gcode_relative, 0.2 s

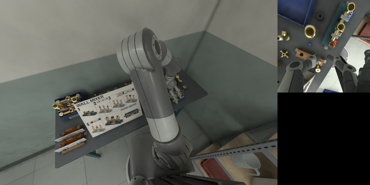R 478 -129 151, 0 -2 -100, -75 -66 1, 18, tips 0 -23 175, 30 123 158, 0 19 177, -30 124 157. Camera 13 147 819, 59 -8 -80, -13 -99 0

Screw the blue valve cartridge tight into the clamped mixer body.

G91 G1 X1.9 Y19.3 Z-2.7 A-0.5 B0.3 C8.0 S14.0
M100 (index) 0.0 -0.7 1.0
